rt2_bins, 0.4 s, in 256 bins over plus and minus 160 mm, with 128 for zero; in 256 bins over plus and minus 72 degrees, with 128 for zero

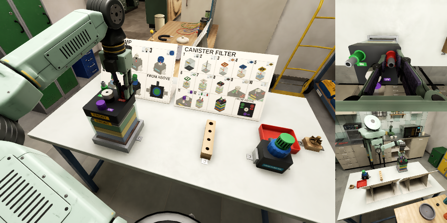R 703 157 219, 0 1 -100, -29 -96 -1, 22. Base. Head 0 44. Camera 239 0 558, 72 0 -69, 0 -100 0

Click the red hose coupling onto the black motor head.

0 129 128 127 128 127 128 180 128 128 128 128 128
